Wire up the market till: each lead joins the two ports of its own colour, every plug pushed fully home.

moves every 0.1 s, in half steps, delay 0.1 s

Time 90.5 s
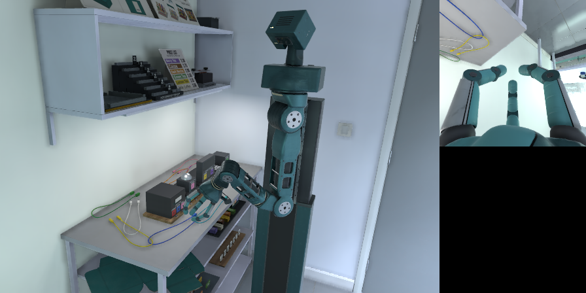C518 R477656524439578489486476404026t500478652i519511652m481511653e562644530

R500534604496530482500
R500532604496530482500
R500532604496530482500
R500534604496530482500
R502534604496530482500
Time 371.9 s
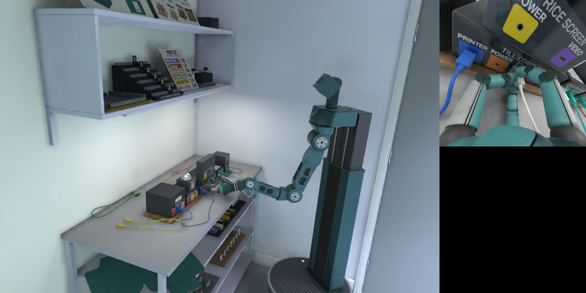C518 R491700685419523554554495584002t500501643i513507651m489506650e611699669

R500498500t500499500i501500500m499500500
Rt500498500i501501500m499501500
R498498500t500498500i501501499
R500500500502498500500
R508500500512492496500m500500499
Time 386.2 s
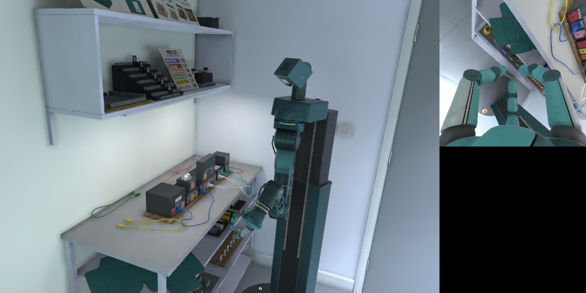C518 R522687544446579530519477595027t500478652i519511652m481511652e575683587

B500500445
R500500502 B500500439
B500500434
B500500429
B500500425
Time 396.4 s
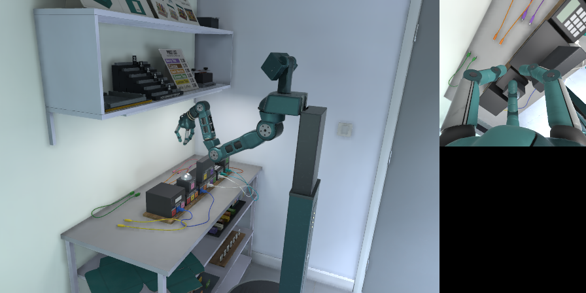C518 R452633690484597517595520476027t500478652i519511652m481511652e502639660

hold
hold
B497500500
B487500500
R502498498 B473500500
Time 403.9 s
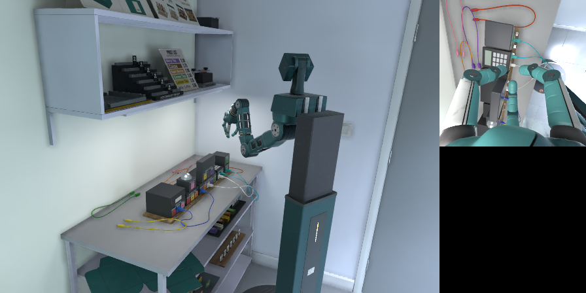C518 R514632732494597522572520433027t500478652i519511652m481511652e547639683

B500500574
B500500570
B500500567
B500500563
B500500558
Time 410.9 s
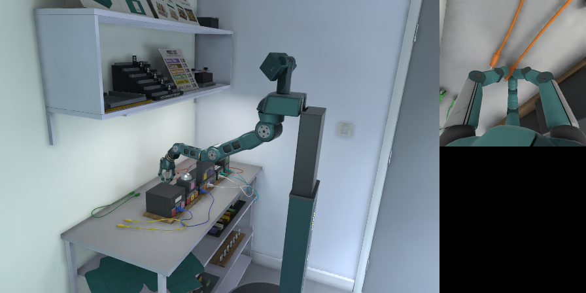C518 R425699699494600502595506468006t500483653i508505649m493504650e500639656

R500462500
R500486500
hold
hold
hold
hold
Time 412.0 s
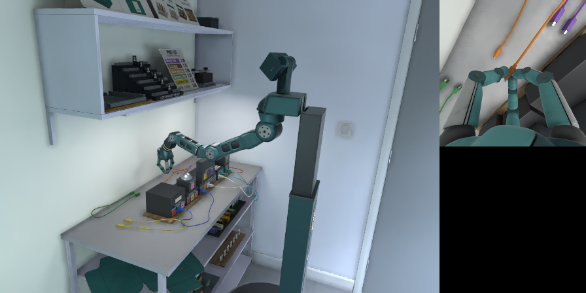C518 R425682699505598517598498479006t500483653i508504649m493504650e496636653

R502434492526482478500
R504434488524482480500
R506440484524482478500
R508438480526484478500
R510436476526484480500
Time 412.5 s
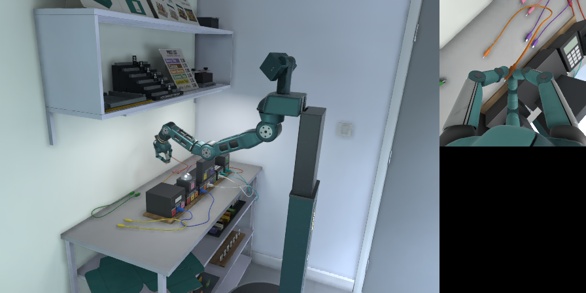C518 R426664697519588543598482494006t500483653i508504649m493504650e491632647

R512440470526482480500
R517446466526482478500
R519448462524484478500
R521450458524484478500
R523454454526484478500
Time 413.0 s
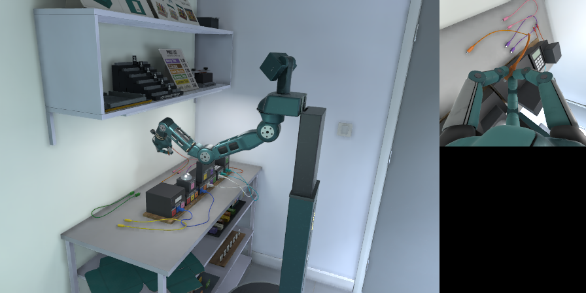C518 R431647688524571566594465503006t500483653i508504649m493504649e488634637

R525458452526484478500
R527460450524484478500
R527460448524484478500
R527462448526484476500
R527462448526484478500
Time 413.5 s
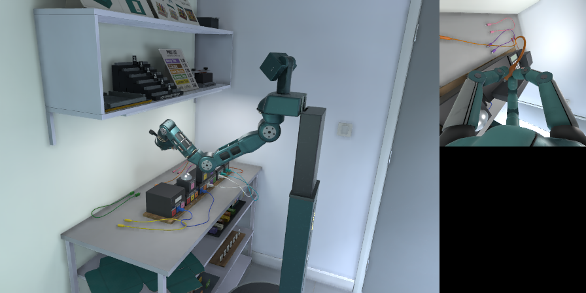C518 R438635675524547585584446507006t500483653i508504649m493504649e489640624

R529464446526484478500
R529462448526484478500
R529460450524484478500
R527460450524484478500
R527456454526486478500
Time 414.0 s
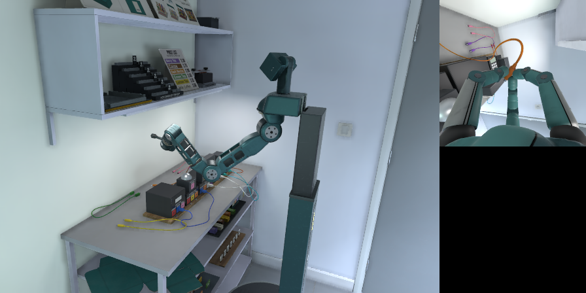C518 R445624661515521597570428504006t500483653i508504649m493504649e494646611

R525454456526486478500
R523450458524484478500
R523446462524484476500
R523442466524484476500
R521438468524484478500
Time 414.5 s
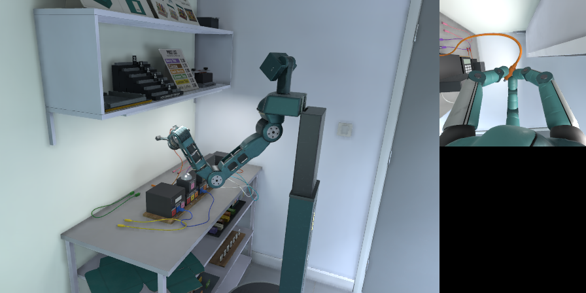C518 R452609650501495600553415495006t500483653i508504649m493504649e498650602

R518438470524484476500
R516438474522484474500
R514434476520484474500
R514430480520484474500
R514428484520484472500
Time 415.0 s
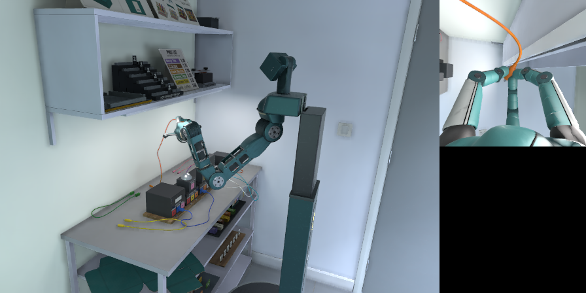C518 R456591642482477596534407484006t500483653i507504649m493504649e499648594

R512424486518484472500
R510424488516484472500
R508424490516484470500
R506424494516484470500
R504424496516484470500
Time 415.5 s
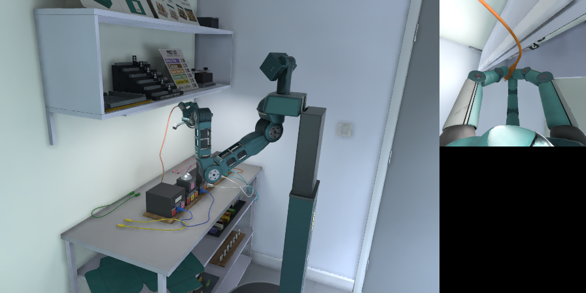C518 R458570639460470586512405472006t500483653i507504649m493504649e493637588

R504424498518486470500
R506422498518486470500
R506422500518486470500
R504422500520484472500
R502422500520484472500
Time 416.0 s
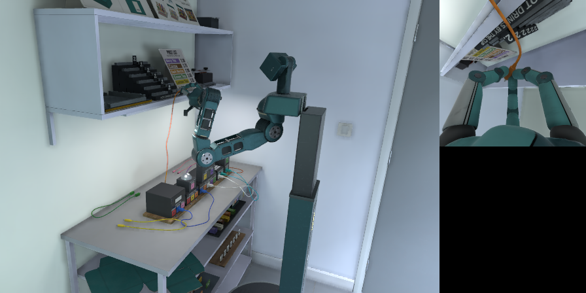C518 R459548638440471574490410457006t500483653i507504649m493504649e485617584

R504422502520486472500
R504424502520486472500
R502424500520486472500
R502424500520486472500
R504424500520484472500
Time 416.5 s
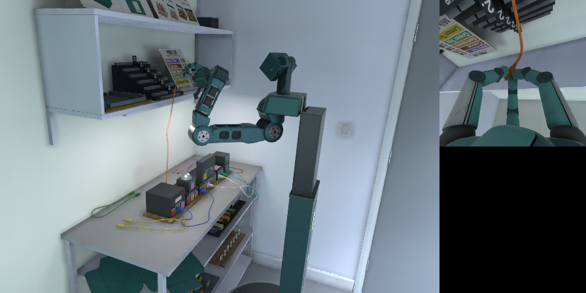C518 R459527637423477559475425439006t500483653i507504649m493504649e480593585

R504424502520484472500
R504424502520486474500
R502424502520486474500
R502430500518486474500
R502458500512492484500
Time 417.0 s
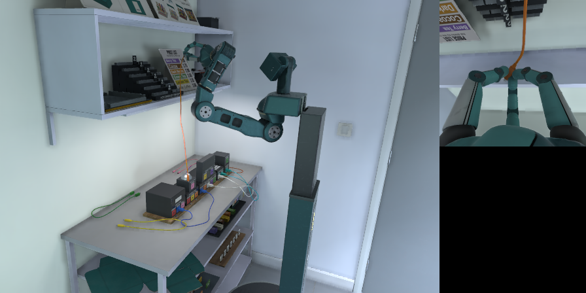C518 R460507637411489545468446422006t500483653i507504649m493504649e483567590

hold
hold
hold
hold
hold
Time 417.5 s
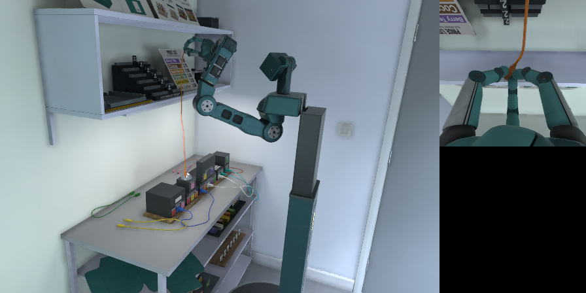C518 R460504637410492542467450420006t500483653i507504649m493504649e484561592

hold
hold
hold
R498500500500498500500
R500500500
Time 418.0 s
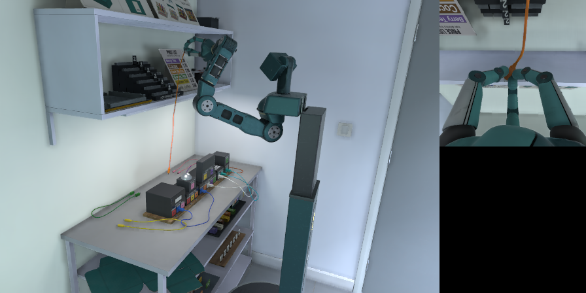C518 R460504637410492542467450420006t500483653i507504649m493504649e484561592

hold
hold
hold
hold
hold
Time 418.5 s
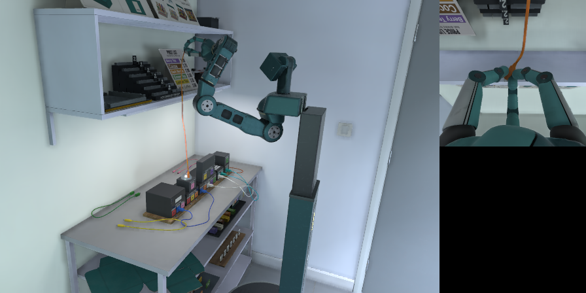C518 R460504637409491541468450419006t500483653i507504648m493504649e484561592

hold
hold
hold
hold
hold
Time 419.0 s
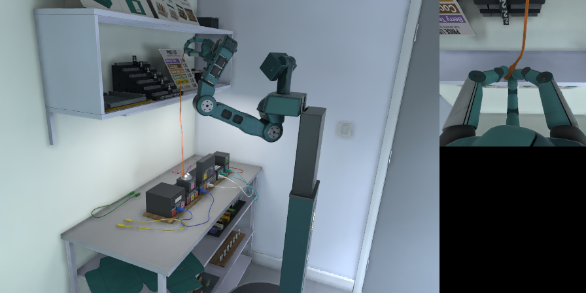C518 R460504637409492541468450419006t500483653i507504648m493504649e484561592

hold
hold
hold
hold
hold
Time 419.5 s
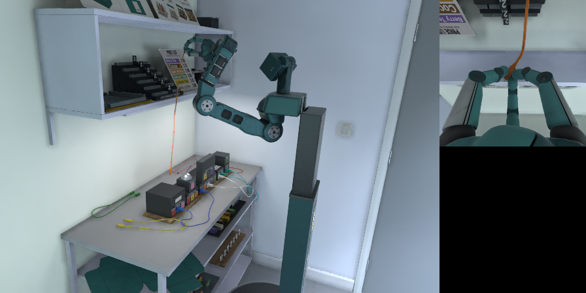C518 R460504637409492541468450419006t500483653i507504648m493504649e484561592

hold
B492500500
B478500500
B466500500
B466500500
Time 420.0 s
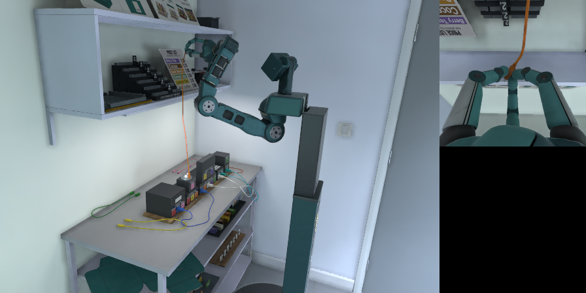C518 R463504636409492541468450420006t500483653i507504648m493504649e488561590

B477500500
B492500501
B500500505
B502500512
B501500520
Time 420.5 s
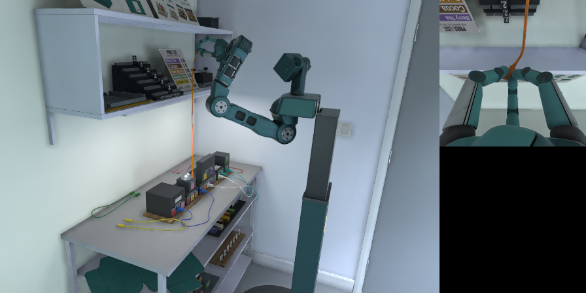C518 R473504631409492540469450419006t500483653i507504648m493504649e497561586

R514494492 B501500528
R520492488 B500500534
B499500540
B499500546
B500500551
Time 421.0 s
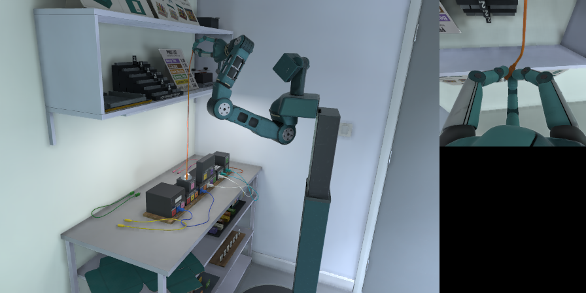C518 R471503615405491529479450416006t500483653i507504648m493504649e500561576

B501500556
R504498496 B500500561
B500500567
B500500570
B500500573
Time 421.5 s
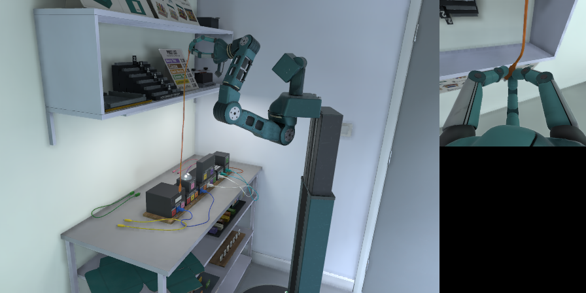C518 R471503587401491506499450413006t500483653i507504648m493504649e508561556

B500500577
B500500579
B500500581
R504500498 B500500583
B500500583
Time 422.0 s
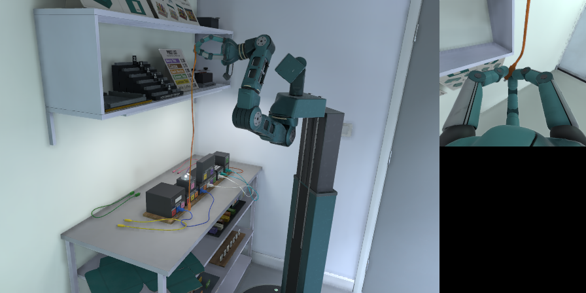C518 R480504552403492476525450417006t500483653i507504648m493504649e526561533

B500500583
B500500583
B500500582
B500500580
B500500578
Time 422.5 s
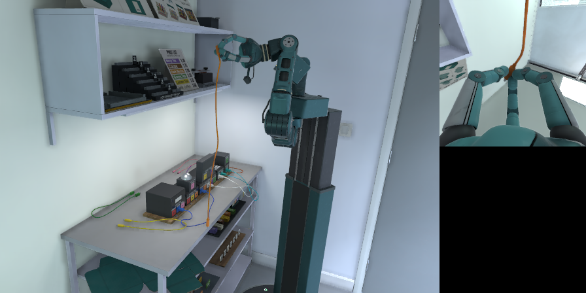C518 R502504519415492447549450429006t500483653i507504648m493504649e551561516

B500500575
B500500572
B500500568
B500500564
B500500558
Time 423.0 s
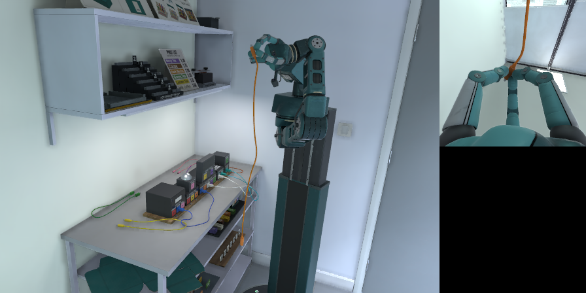C518 R531504497435492424568450447006t500483653i507504648m493504649e582561508

B500500553
R498498502 B500500548
B500500542
B500500536
B500500529
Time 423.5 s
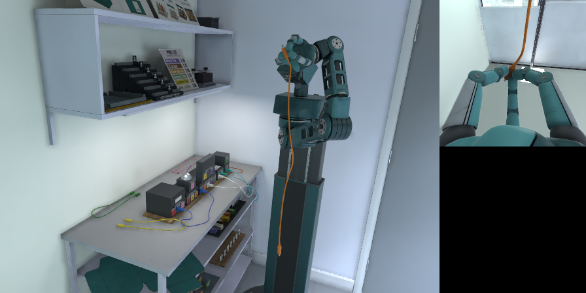C518 R550503488448491415576450459006t500483653i507504648m493504649e596561507

R498500500 B500500523
B500500516
R496500500 B500500509
B501500503
B507500500
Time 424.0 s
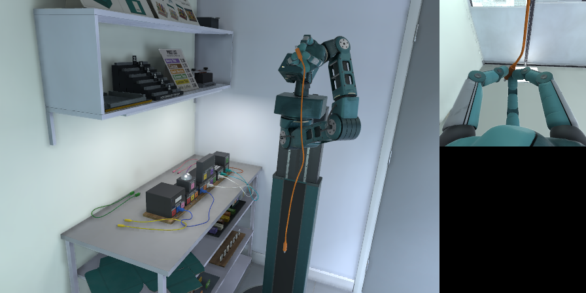C518 R557503486454491412579450464006t500483653i507504648m493504649e603561508

B515500499
B525500499
R496504490 B533500500
B541500500
B548500500
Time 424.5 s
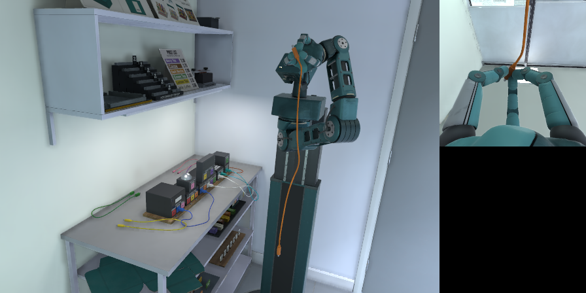C518 R551503473454491412579450464006t500483653i507504648m493504649e597561494

B554500501
B559500501
B564500501
B567500500
B568500500
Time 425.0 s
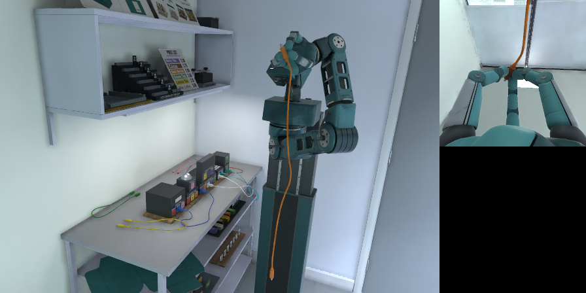C518 R538503446454491411579450464006t500483653i507504648m493504649e586561471

B568500501
B567500501
B566500501
B564500500
B559500500
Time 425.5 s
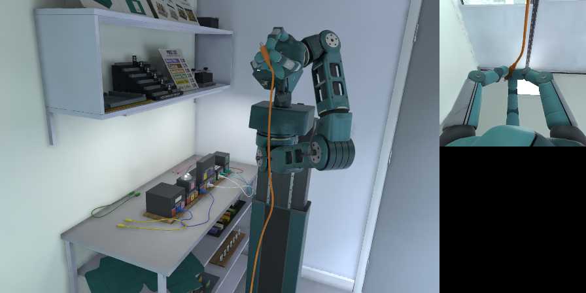C518 R521503409454492411579450464006t500483653i507504648m493504649e567561431

B554500500
B547500501
B540500501
B532500500
B524500500
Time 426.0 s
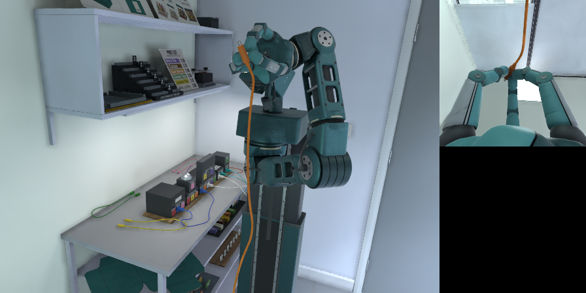C518 R510504387455492411579450464006t500483653i507504648m493504649e558561412

R502498506 B515500500
B506500500
B501500495
B500500485
B500500472
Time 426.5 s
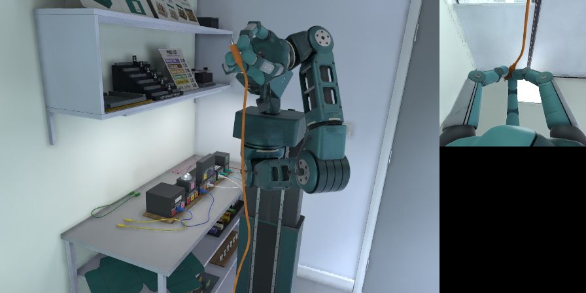C518 R507503383454492412579450464006t500483653i507504648m493504649e554561405

B500500461
R492502496 B500500452
B500500443
B500500436
B500500430
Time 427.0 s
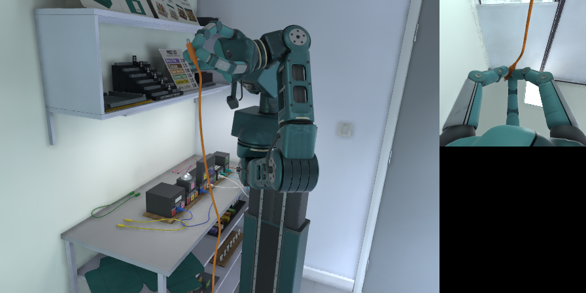C518 R487504391439492421571450450005t500483653i507504648m493504649e539561404

R500498504500502500500t500522488i487492491m514491489 B500500426
R498500500 B500500423
B500500423
B500500424
B500500427
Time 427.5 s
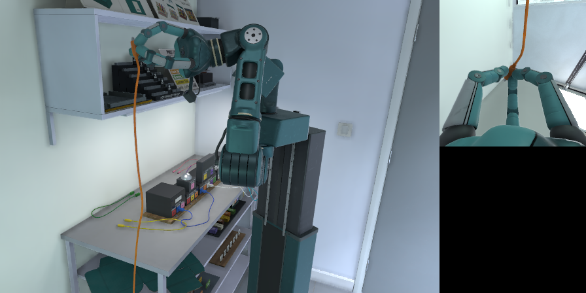C518 R458504412419492443553450432005t500483653i507504648m493504649e512561409

B500500431
B500500438
B500500446
B500500455
B500500465
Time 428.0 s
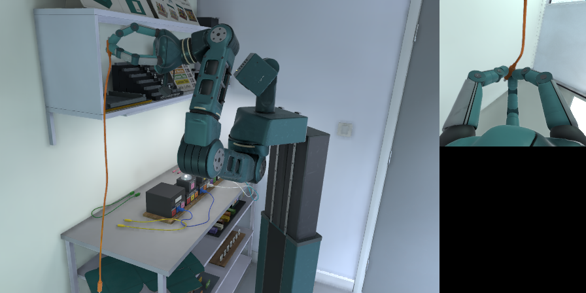C518 R438504436407492465534450420005t500483653i507504648m493504649e488561421

B500500476
R504500498 B500500487
hold
hold
hold
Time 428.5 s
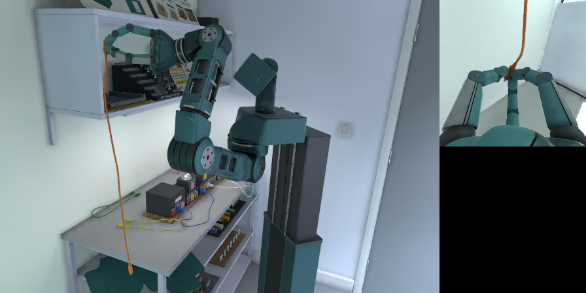C518 R436504441405492470530450419005t500483653i507504648m493504649e484561424

hold
hold
hold
R500502500
R500512500e500514500
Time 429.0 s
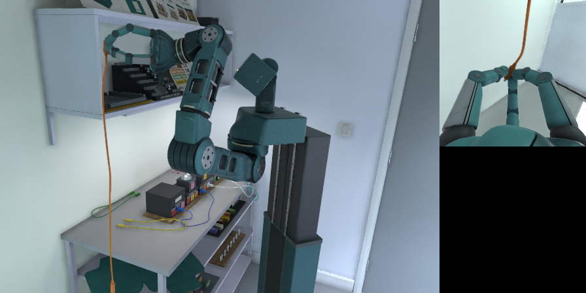C518 R436504441405492470530450419005t500483653i507504648m493504649e485561424

R500528500e500530500
R500542500e500542500
R500552500e500550498
R500554500e498552498
R500548500m514491490e498546498
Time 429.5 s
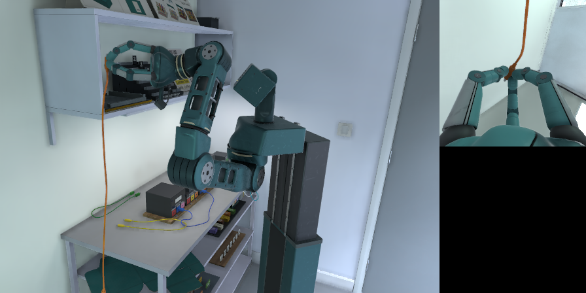C518 R436514441405492470531450419005t500483653i507504648m493504649e485570423

R500536500m514491490e500536500
R500532500m514491490e500532502
R500526502m514491490e502528504
R500514502m514491490e502514504
R500502500m514491490
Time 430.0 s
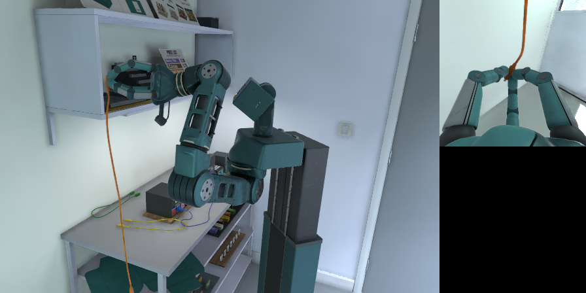C518 R436524441405492470530450419005t500483653i507504649m493504649e484581424

Rm514491490
Rm513491489
Rm513491489
Rm513491489
Rt500521489m513491490
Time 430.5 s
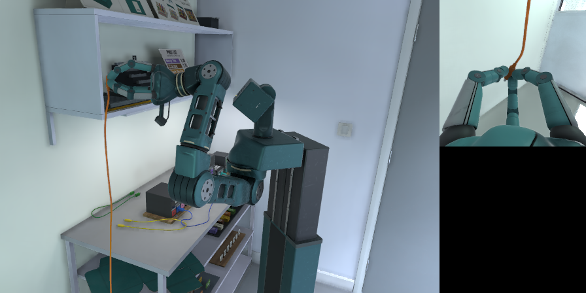C518 R436524441405492470530450419005t500483653i507504648m493504649e485581424

Rm513490490
Rm513490490
Rm513490490
Ri487492491m513490490
Rm513490490
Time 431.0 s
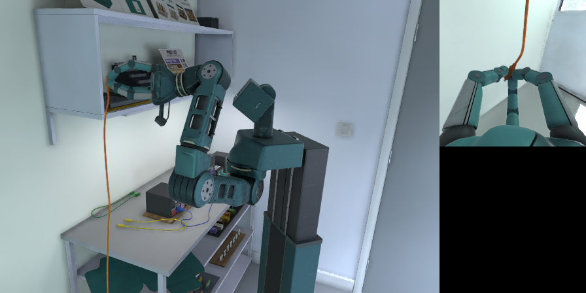C518 R436524441405492470530450419005t500483653i507504648m493504649e485581424

Rm513490490
Rm513490489
Ri487492490m513490489
Rm513490490
Ri488492490m513490490
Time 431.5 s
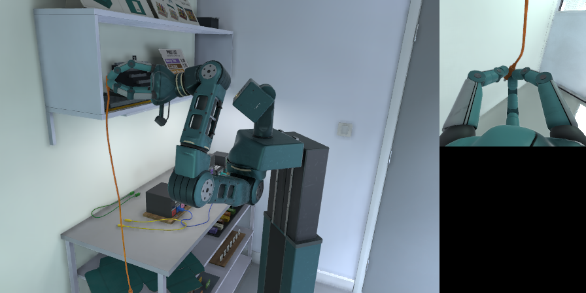C518 R436524441405492470530450419005t500482653i506504649m493504649e485581424

Ri488492490m513490490
Ri488492490m513490490
Ri488492490m512490490
Ri488492490m512490490
R500498510502502500500i488492490m512490490
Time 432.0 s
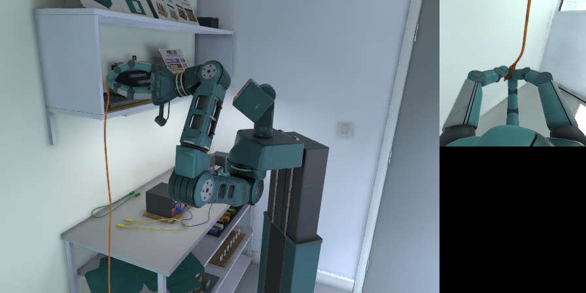C518 R436524441405492470530450419005t500482653i506504648m493504649e485581424

R497490550508512504500i488492491m512490491
R495484590512522506500i488492491m512490491
R494482606516524506500i488492491m512490491
R494480608516526506500i488492490m512490490
R492480606516526506500i488491490m512490490
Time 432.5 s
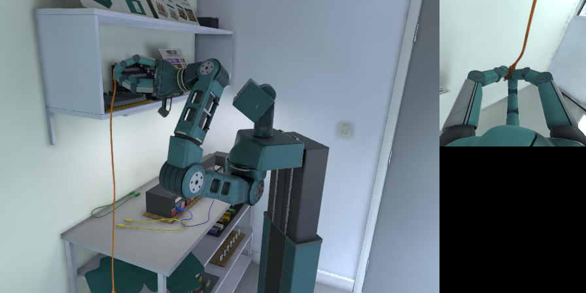C518 R435520460402490483519460410005t500482653i506504648m493504649e479578429

R492482602516526506500i488491490m512490490
R494482602516526506500i488491490m512490490
R492482604516526506500i488491490m512490490
R492482606516526506500i488491490m512490490
R492482606516526504500i488491490m512490490
